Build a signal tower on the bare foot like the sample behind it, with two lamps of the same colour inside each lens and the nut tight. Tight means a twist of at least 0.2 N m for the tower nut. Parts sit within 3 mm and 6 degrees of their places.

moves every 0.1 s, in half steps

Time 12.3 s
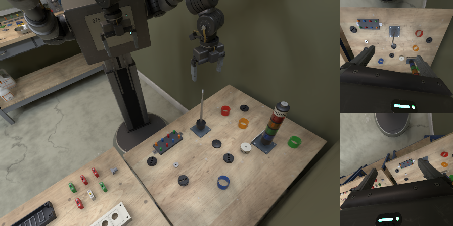C547 R439605443500600500591500542110e386524411 L525627418500600500591500542110e541545477

L500500500500500500460
L498484499500502500460e489482501
L497460497502506501460e475460505
L490458491502516501460e468460497
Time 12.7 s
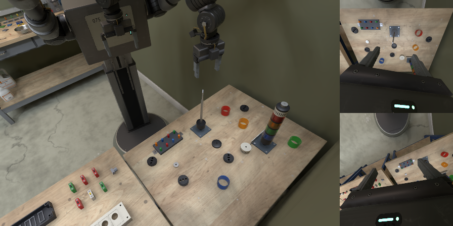C547 R439605443500600500591501542110e386524411 L525622418500600501592500540079e539541477

L482482484504530501460
L479510479508538502460
L480530477508542502462
L480538477508542502500
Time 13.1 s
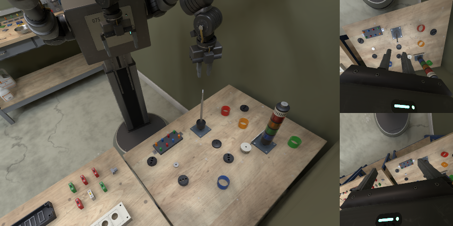C547 R439605443500600500591500542110e386524411 L521624414499600505599500515021e533540472

L480540477506542500500
L479538479506542500500
L477538481506542500500
L477538481507540498500
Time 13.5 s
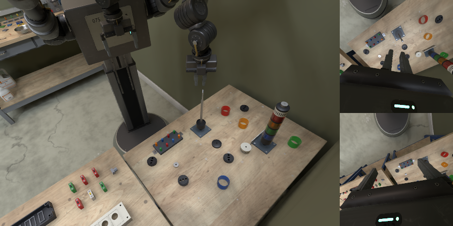C547 R439605443500600500591500542110e386524411 L517632410501599510599500486019e527543463

L478540481507540498500
R500500500 L478538481507542498500
L480538484507542498500
L478538481507542498500
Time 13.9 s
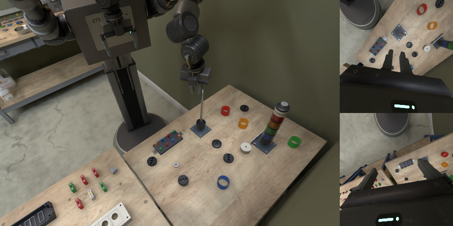C547 R439605443500600500591500542110e386524411 L513640406506599514591500459019e520547456

L478538483507540496500
L478538483506540495500
L478538483504540495500e467524471
L478540483506542495500e473536471
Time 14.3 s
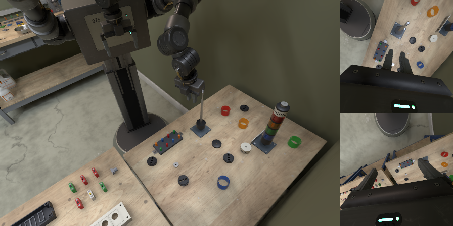C547 R439605443500600500591500542110e386524411 L508648403513598515576500435019e512552449

L477538485506542495500e469536470
L477538485506542495500
L477538485504542493500
L477538485502542492500e471528479
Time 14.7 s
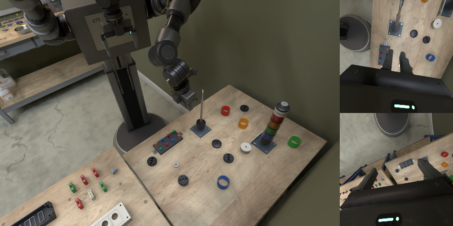C547 R439605443500600500591500542110e386524411 L504655400521597514554500416019e505558444

L477538485502540492500e475532480
L477538487502540494500
L477538487502542494500e476530482
L475538486502542492500e477532485
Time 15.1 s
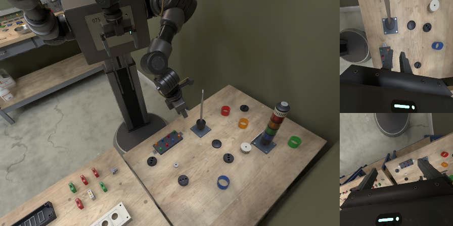C547 R439606443500600500591500542110e386524411 L499663397529595509529500404019e500564440

L475538486502542492500
L473538486502540492500
L474538488500540494500e481528488
L472538488500540494500e486532490
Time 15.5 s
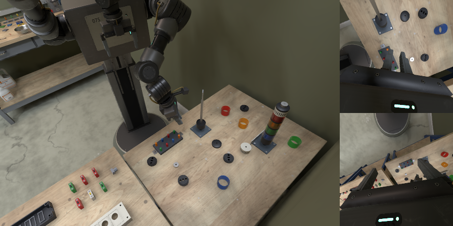C547 R439605443500600500591500542110e386524411 L494671394535594501501500400019e495569438

L474538488498542493500e494534492
L472538488498542493500e488536490
L472538490498542493500e493532494
L470538489498542493500e497536495
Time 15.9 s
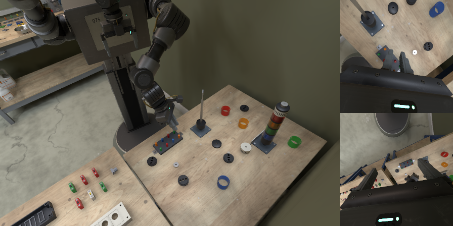C547 R439605443500600500591500542110e386524411 L489678392538592489473500404019e493576436

L469538491498542493500e505544497
L471538491496540493500e505544497
L471538491496540493500e503548497
L469536491496540493500e501540498
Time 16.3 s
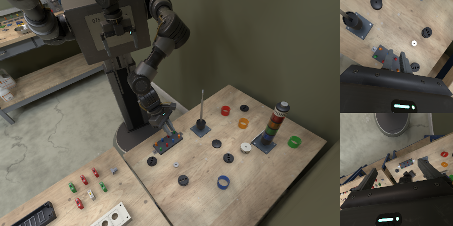C547 R439605443500600500591500542110e386524411 L483686390538590477447500415019e494585435

L467538492495542494500e502536499
L467538492495542494500e508536500
L466538494495542496500e513540504
L466538494493540496500e519544506
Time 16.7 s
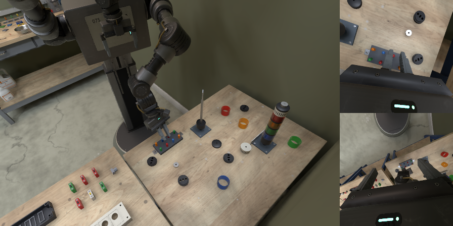C547 R439605443500600500591500542110e386524411 L476693388532587464425500434019e495592435

L464538496493542496500e517546507
L464538496493542496500e516548509
L466536496493540496500e518540510
L470532497494534498500e514530508
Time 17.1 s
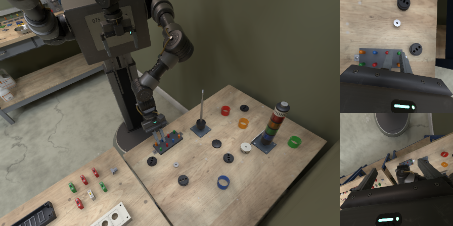C547 R439605443500600500591500542110e386524411 L469701388523585452410500457019e498601437

L477524499496526499500e510524507
L486514498496516499500e511516505
L494506500498508499500
hold
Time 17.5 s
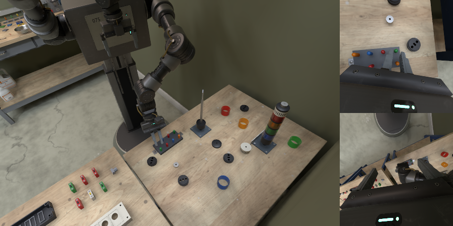C547 R439605443500600500591500542110e386524411 L467703387519584449406500466019e500605438

hold
L501502498
L503514490
L506530485
L508536481e502534507
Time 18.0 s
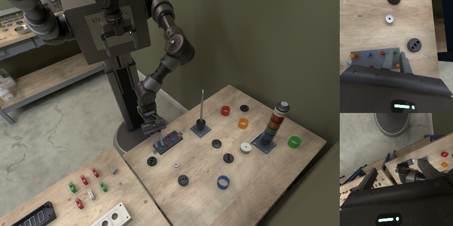C547 R439605443500600500591500542110e386524411 L467706386519584449406500466019e499607438

L506530481499500502500e509538511
L503518488e510528509
hold
hold
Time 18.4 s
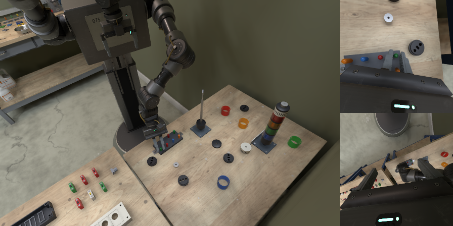C547 R439606443500600500591500542110e386524411 L468710383518584449406500466019e500612440

hold
hold
L502500501500500500481
hold
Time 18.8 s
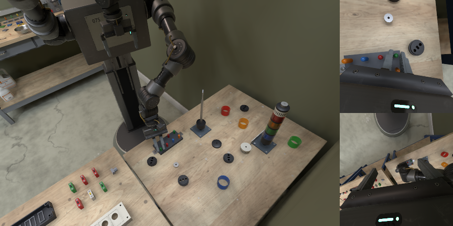C547 R439605443500600500591500542110e386524411 L468710383518584449406500466018e501612440

L500500500
hold
hold
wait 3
L500482500
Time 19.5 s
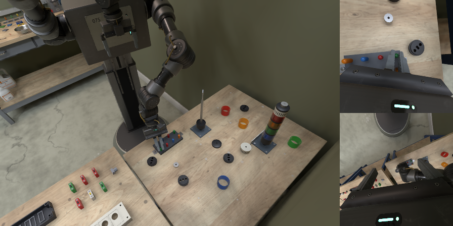C547 R439605443500600500591500542110e386524411 L468710383518584449406500466010e500612440

L500462500
L495448494500506500500
L490450491500514500500
L481458480500524500500
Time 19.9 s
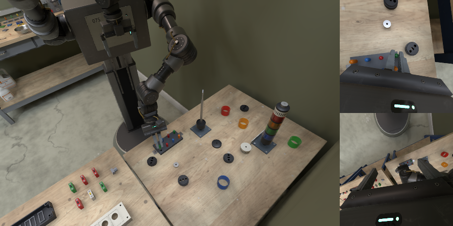C547 R439605443500600500591500542110e386524411 L467702383516584448405499470011e503606439

L475472472500534500500
L470488466500540500500
L468494466500542500500
L468502468500540500500
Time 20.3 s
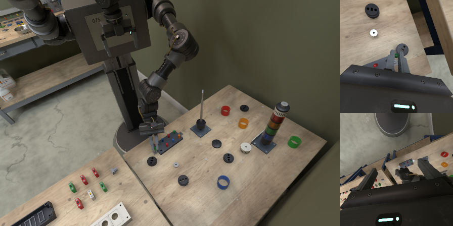C547 R439605443500600500591500542110e386524411 L462698376503584446400500494011e504601439

L470508468500538500500
L476522476500532500500
L482532484499522502500e500536506
L492526493499512502500e506536508
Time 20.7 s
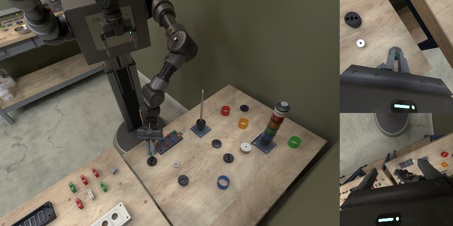C547 R439605443500600500591500542110e386524411 L457702371491584446401500516011e502604439

L499512498
hold
hold
hold
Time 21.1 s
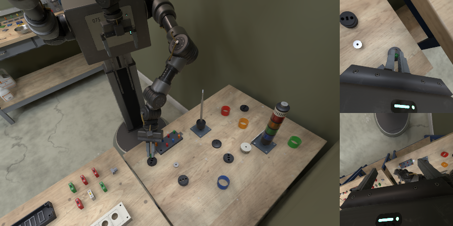C547 R439605443500600500591500542110e386524411 L457703371490584446402499518011e503607439

L498502487
L495506474
L493510473
L495514482
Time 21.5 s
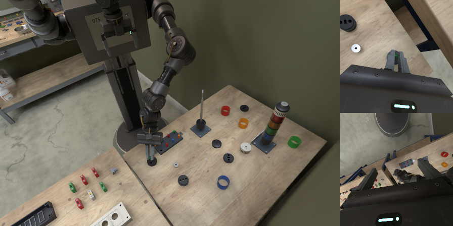C547 R439605443500600500591500542110e386524411 L456705367490584447402499518011e500608439

L498516491
L499518496
L500520500
L500518500
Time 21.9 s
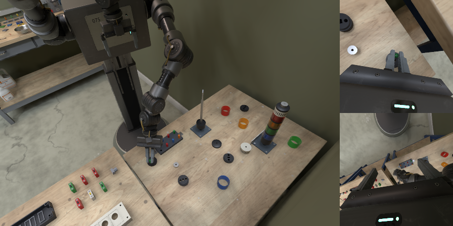C547 R439605443500600500591500542110e386524411 L455708366490584446402500518011e498612439

L500510500
hold
Le505506504
hold
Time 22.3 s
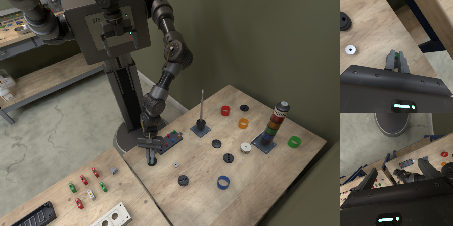C547 R439605443500600500591500542110e386524411 L455709366490584446402499518011e498613439

hold
hold
L500500500500500500510
L500500500500500500506
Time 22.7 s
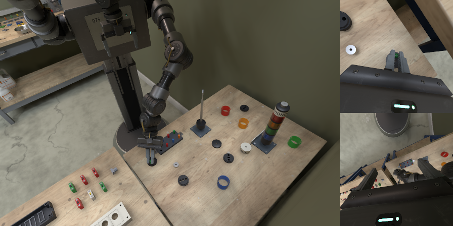C547 R439605443500600500591500542110e386524411 L456710366490584446402499518011e498613439

hold
hold
hold
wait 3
L502480513500500500503
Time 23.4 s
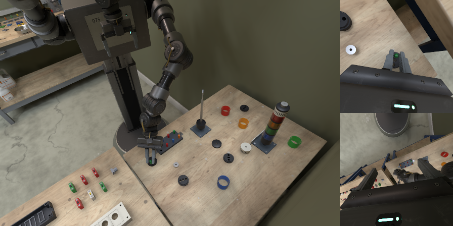C547 R439605443500600500591500542110e386524411 L456710366490584446402499518017e498613439

L505460526
L511444541500498500500
L518446553500496500500
L534464568501492498500
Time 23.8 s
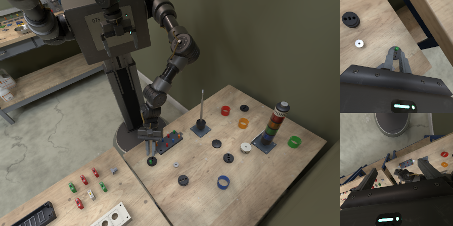C547 R439605443500600500591500542110e386524411 L458700373491584446401499517017e507606440

L548486579500488500500
L558504586502486501500
L563512590502484501500e563500533
L563514590500484500500e559500534
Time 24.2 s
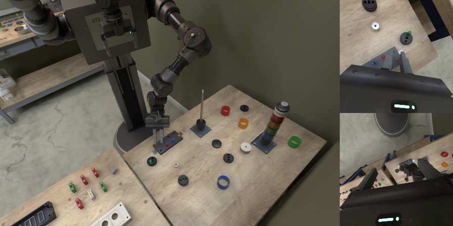C547 R439605443500600500591500542110e386524411 L468699390495584446400500508020e520604446

L563514590500482500500
L562514587500482500500
L558514584502484499500
L550514571501488498500e548522543
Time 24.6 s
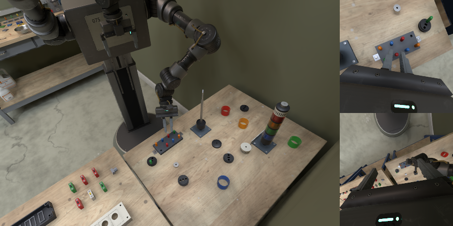C547 R439605443500600500591500542110e386524411 L480702407502584446400500496020e532605454

L535508550500490500500e541530544
L519506527500494500500
hold
L500500500
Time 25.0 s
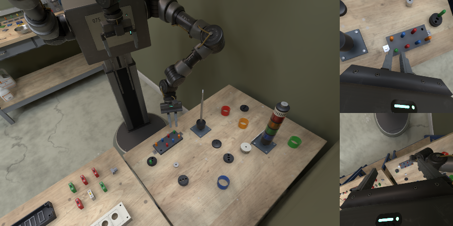C547 R439605444500600500591500542110e386524411 L485703414505584446400500491020e537609460

hold
hold
L501514490
L501530482
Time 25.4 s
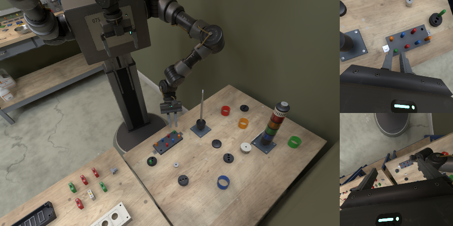C547 R439605443500600500591500542110e386524411 L485704413505584446400500491020e537610460

L502538478
L502532480
L501518488
hold
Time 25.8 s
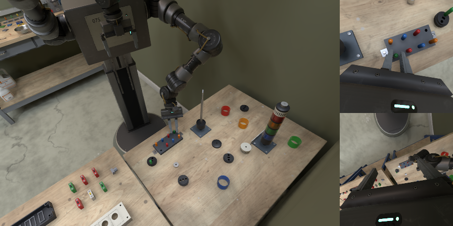C547 R439605443500600500591500542110e386524411 L486710409505584446400500491020e535614460

hold
hold
L500500500
L500500500500500500480
hold
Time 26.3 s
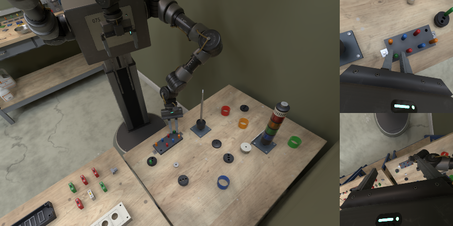C547 R439605443500600500591500542110e386524411 L486710409505584446400500491020e536614460

hold
hold
hold
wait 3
L500484500
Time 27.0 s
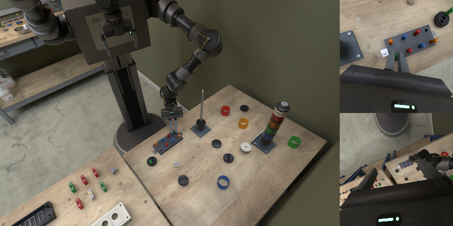C547 R439605443500600500591500542110e386524411 L486710410505584446400500491011e536614460

L498466499
L497454497
L492452491
L475458472
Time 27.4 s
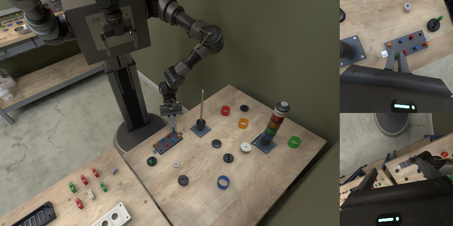C547 R439605443500600500591500542110e386524411 L485701408505584446400500491011e536609459

L453470448
L437484431e427490443
L429492423e417494442
L428496420
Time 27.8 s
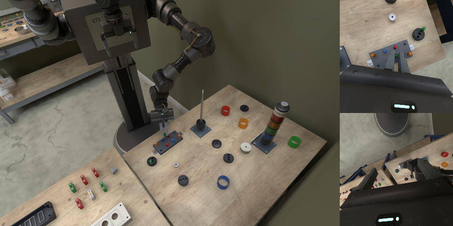C547 R439605443500600500591500542110e386524411 L472698395505584446400500491011e524606449

L426498420
L430502425
L434506428
L451520448
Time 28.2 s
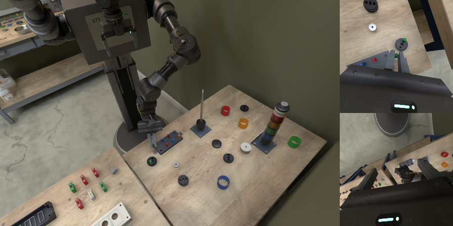C547 R439605443500600500591501542110e386524411 L459699380505584446400500491011e507609441

L473534471
L492528491
L501512498
hold
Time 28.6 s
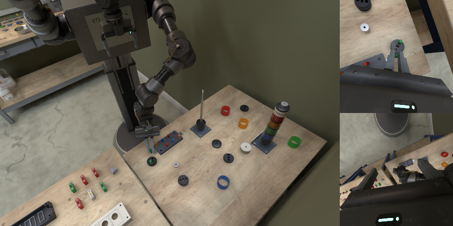C547 R439605443500600500591500542110e386524411 L457704378505584446400500491011e502612440

hold
hold
L500502485
L502506471
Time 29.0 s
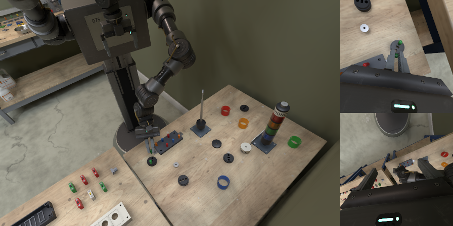C547 R439605443500600500591500542110e386524411 L457704376505584446400500491011e502612440

L503510470
L502514480
L501516490
L501518496
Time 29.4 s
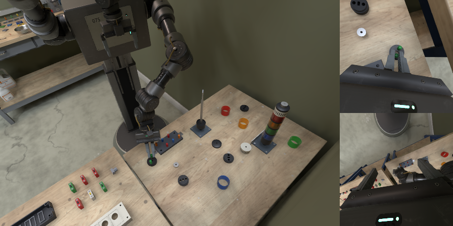C547 R439605443500600500591500542110e386524411 L457707372505584446400500491011e499614440

L500518500
L499518502
hold
hold
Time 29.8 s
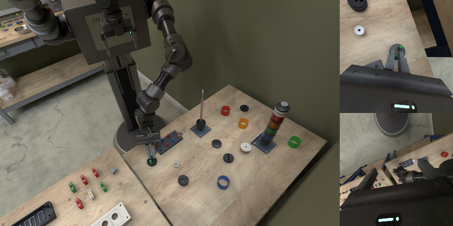C547 R439605443500600500591500542110e386524411 L457710373505584446400500491011e498617440

hold
L500500500500500500510
L500500500500500500506
hold
hold
L500500500
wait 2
